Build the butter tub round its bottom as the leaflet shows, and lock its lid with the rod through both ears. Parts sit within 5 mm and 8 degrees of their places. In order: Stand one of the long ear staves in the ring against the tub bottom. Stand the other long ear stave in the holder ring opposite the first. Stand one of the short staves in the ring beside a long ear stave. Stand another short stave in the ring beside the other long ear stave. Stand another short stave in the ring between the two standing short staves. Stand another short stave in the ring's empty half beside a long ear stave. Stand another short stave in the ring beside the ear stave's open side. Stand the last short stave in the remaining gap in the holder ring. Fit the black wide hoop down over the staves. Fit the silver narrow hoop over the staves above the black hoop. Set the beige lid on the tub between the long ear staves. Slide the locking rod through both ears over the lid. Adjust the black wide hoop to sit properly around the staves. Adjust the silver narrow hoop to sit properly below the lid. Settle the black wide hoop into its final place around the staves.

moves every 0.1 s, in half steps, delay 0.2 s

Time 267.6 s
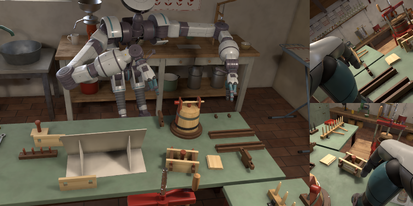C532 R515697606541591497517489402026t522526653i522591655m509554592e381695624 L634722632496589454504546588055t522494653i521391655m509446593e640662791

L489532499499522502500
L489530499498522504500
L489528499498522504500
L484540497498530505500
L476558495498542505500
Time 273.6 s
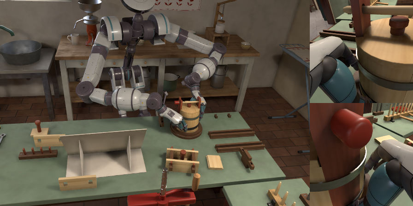C532 R555759601535589530572495430048t517511653i520604655m509554592e406722630 L580757629474590466427505569047t519488653i520396654m509446593e635695764

Rt505513500i502488500m500499496
R507498510t506516500i503485500 Lt505499500i502502501
R507496510502498501500t505514500i502487500m500500496 L492500494499502502500t506499500i503503501
R508494510501498503500t506510500i502489500m500500496 L494498495500502504500
R509494509t506506500i502491500m500500496 Lt507498501
R509494509t506504500i502493500m500500496 L492498494498502504500
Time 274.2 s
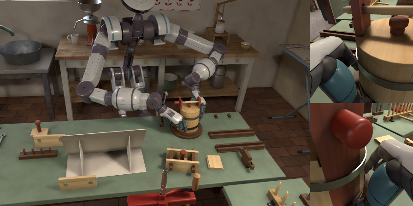C532 R555759601535589530572496430043t516515653i520604655m509553588e406722630 L580757629474590466427505568047t519488653i520396655m509446593e635696764

R508494510500498500500t506503500i502495500m500500496 L491498496
R507496510t506502501i502496500m500501498 Lt508497500
Ri501497500m500501501 Li503503500
R507500510t506501501m500501503 Lt504497500i502504500
Ri501497500m500500504 L490500493499502502500t502493500i501508500m500500497
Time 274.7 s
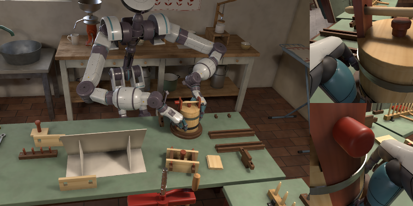C532 R556758601533590530572497430045t515514653i520604655m509554583e407721629 L580757629472590466427504568047t519488653i521396655m509446593e635695765

R508496510502498501500m500500504 L492498494500502504500t502491500i501509500m500501496
R509492509501498503500t506502500i501496500 L492496494499502506500t503493500i501507500
R512490508500494504500m500500501 L490496498499500506500t504495500i502505500m500500496
R513490506500490504500e517480486 L489498499499496506500t504497500i501504500m500500496
R514494504503486503500i501497500 L487498500500490504500
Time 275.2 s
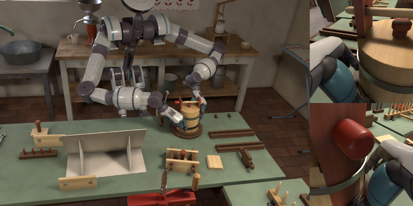C532 R556757601532590530572498430045t516513653i520604654m509554588e407721629 L580757629471589466427502568045t517487653i520396654m509446589e635695765

R514496502502484501500t505501500 L484498501498488504500t504498501i501504501m500500499
Ri501498500m500500501 Li501503501m500500501
R510498507 Lt504498501m500500503
Rt505501501m500500502 L492498494500502500500t504497500i502505500
Lt504493500i502509500m500499501
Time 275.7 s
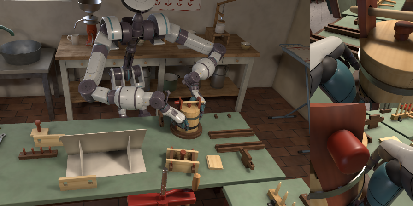C532 R557756600527591532577500437046t516513652i520604654m509554588e410717626 L579756630471588463421500562046t517487653i520395655m509446586e635697765

Lt504488499i502514499m500499497
R507500510m500500501 L492500494t505487499i503515499m500500496
R507502510 L491502496t504490500i502512500m500500496
L491502496t505494500i502508500m500500496
Lt505497500i502506500m500500496
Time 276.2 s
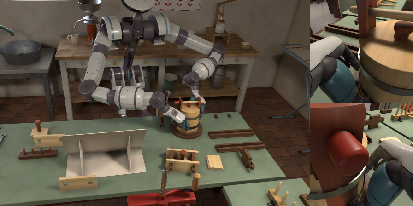C532 R557756600527591532577500437046t516512653i520603654m509554590e411717626 L579756630472589464421500562044t517485653i520397654m509445586e634697764

Lt505498500i502505500m500499498
Lt505499500i502504500m500500501
Lm500500503
Lt504500501i501503501m500501504
R507500510 L491502496m500500504
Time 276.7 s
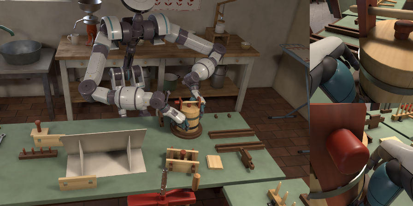C532 R557757600527591532578500437046t516513653i520604654m509554590e411717626 L579757630472589464421500562044t517486652i520396654m509445583e634697764

R507502510 Lm500500504
L492502494i501503500m500500504
L492502494t505497500i502506500m500500502
Lt505493500i502509500m500500498
Lt505494500m500500496
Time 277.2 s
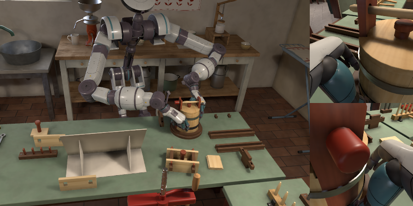C532 R557757600527591532578500437046t516513653i520604654m509554590e411717626 L579757630472589464421500562045t517486653i520396654m509446589e634697764

Lt505496500i502507500
R505500509502498496500 L491498496500502500500t505498500i502505500m500500497
R505500509502498495500 L489494495500502496500t505499500i502504500m500500499
R503500508503498493500 L487492494501502494500i501503500m500500501
R503500508502498490500 L487490494501502494500m500500503
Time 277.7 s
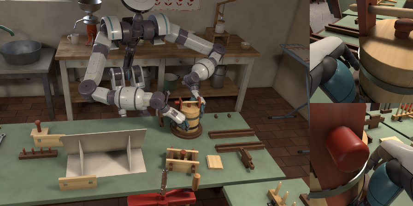C532 R557757600528590533578499437046t516513653i520604654m509554590e410718627 L579757630473589464421501562045t517486653i520396654m509446584e634697764

R504502511502498490500 L489492495501502494500t504499501m500500504
R504504511m500500499 L489496495501502494500t504500501
R505502509502498495500t505502500 Li501503501m500500503
Ri501497500
Rt505503500m500500499
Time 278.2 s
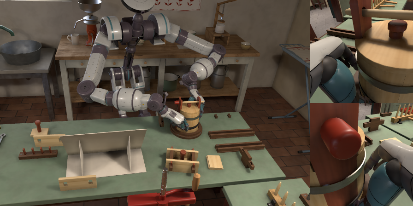C532 R557758600532588534578496437046t516513653i520604654m509554590e408720628 L579756630478591465421505562045t517486653i520395654m509446588e634697762

R507500510 Lt505496500i502506500
Rt505502501 Lt505492500i502510500m500500497
Lt505487499i503515499m500500496
R507500510t505501501i501498501m500500501 L492500494498504499500t505489500i502513500
R507502510502500496500 L492500494499504497500t505492500i502510500m500500496
Lt505496500i502507500m500500496
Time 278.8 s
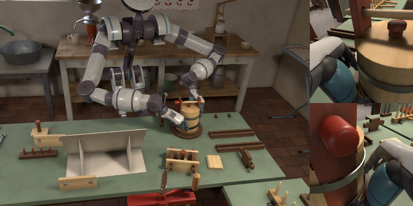C532 R557758600533588534578495437046t516513653i520604654m509554589e408720628 L579756630478591465421505562043t517485653i520397655m509446586e634698762

R505502509501498498500t506505500i502494500 Lt505497500i502505500
Rt506509500i502490500m500500497 Lt504498500i501504500m500499499
Rt506514499i502485499m500500496 Lt504499500i501503500m500500501
Rt506512500i502487500 Lm500500503
R506502511t506508500i502491500m500500496 Lt504500500i501502500m500500504
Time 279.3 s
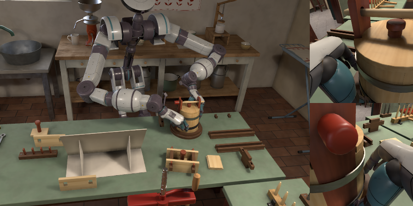C532 R557758600534588534578494437045t516514653i520603655m509554587e407720629 L579756630479591465422506562045t517486653i520396654m509445583e634698761

R506504511502498496500t506505500i502494500m500500496 L489500495498502499500t504500501m500500504
Rt506503500i502495500 L489500495499502497500m500500504
Rt506502500i502496500m500500499
Ri501496500m500500502 Lm500500502
Rt505501501i501497500m500500503 Lt504498500i501504500
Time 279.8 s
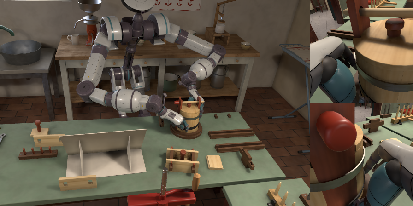C532 R557758600535587535578494437045t516514652i520604654m509555582e407721629 L578756630480592465422507562046t517487653i520395654m509446588e634698761

Rm500500504 Lt505496500i502506500m500500499
R507502510501500498500t505501501m500500504 Li502507500m500500497
R507506510502500496500i501497500m500500504 Lm500500496
R504508511501498494500i501498500 L492500494499502497500t504497500i501505500
R504508511t506501500m500500502 Lt504498500m500500499
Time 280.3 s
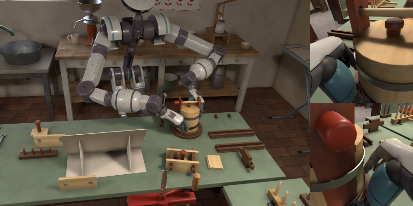C532 R557758600536587535577493437046t516513653i520604654m509554588e407721629 L578756630480592465422507562046t517486653i520395654m509446587e634698761

Li501504501m500500501
Rt505502501i501496501 L492500494t504499501i501504501m500500502
Rt505502501 Li501503501m500500503
Li501504500
R504504506502500501500t505501500i501497500 L494500499m500500502
R499502497500500504500t505500500i501498500m500500501 L500500504498502504500t504500500i501502500m500500503
R495498491499498506500t505496500i501502500m500500503 L506496511498502508500t504504500i502499500m500500504e508484521
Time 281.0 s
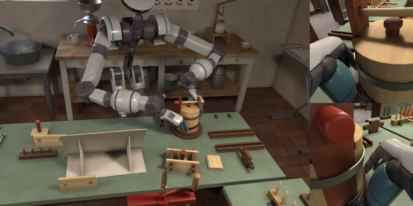C532 R556759600537586534577492437046t516513653i520605655m509554590e406722630 L578756630482592465422508562046t517487653i520395655m509446588e633698760

R492488488498498508500i501503500 L510490516498502510500t503505500i501498500m500500504
R492474488498500508500t502496500 L510478516498502508500i501498500
R495462491500500509500 L508468510498500508500
R502454495504496506500t500501500i500499500 L500458504496496509500t500499500i500501500
R510450493511488501500t500501500 L493456506490488513500
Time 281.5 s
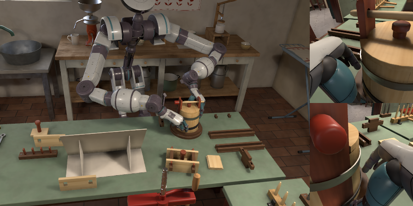C532 R555756598532588534578496438051t521509653i521607655m509554593e407718627 L580753633476590464422504563051t521491653i521393654m508446593e635694766

R516452494515482496500t500502500e528474482 L487456505486482516500t500499500
R519450493519478493500t500507500i500495500m500500499 L484460506483480519500t500493500i500507500m500500498
R520454496519478493500t500502500i500498500m499500500 L487464505484480517500t500499500i500502500m500500499
R515466496517482497500t500505500i500496500 L489478506488484512500t500496500i500504500e500502504
R512478499510488498500t500499500i500501500m500500501 L495486502t500501500i500499500m500500501
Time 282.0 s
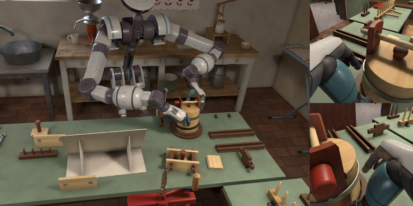C532 R558743597528584547585500448046t521513653i521604655m509554592e414713623 L577742633470582452415500552046t521487653i521397655m509446592e636694769

R505488498505494498500 L496494498498498504500
Ri500501500 L500498500
L500500500500500500500
hold
hold
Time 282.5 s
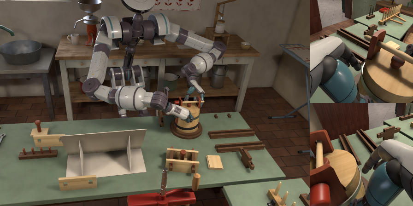C532 R560739597526580554589502455046t521513653i521603655m509554593e418712623 L576739634469579447412497547045t521487653i521397655m508446593e636694769

R503502508500502500500 L497500492500498500500
R504500515 L493500486
R507500519500502500500 L491502481
R508500517 L493502481501500498500
R507500514500502500500 L493502486
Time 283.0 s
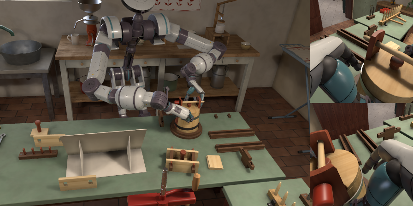C532 R560739598526580554589502454046t520512653i521603655m509554593e418712623 L576739632470579447412498547046t521487653i521397654m508446593e635695767

R508502512500500500500t504502501
Rt505502501i502497501 Lt503498500
Rt506503501 Lt503493500i502508500m500500499
Rt505503501 Lm500500496
Rt504507500i502493500m500500498 L494500493
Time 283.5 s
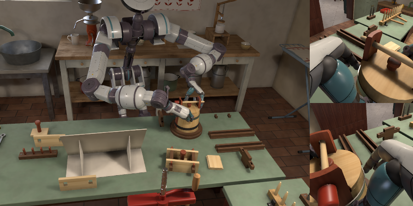C532 R560739599527580553588502453049t518511653i520605654m509554593e417712623 L575739631471580447411498546049t519489653i520393654m508446593e635696765

R504502511m500500497 L494498493500500500500m500500496
R504500511m500500496 L494496493m500500497
R505498509503498499500 L494494493500502500500m500500497
R507498510m500500498
Rt504506500 L495494496500502500500m500500498
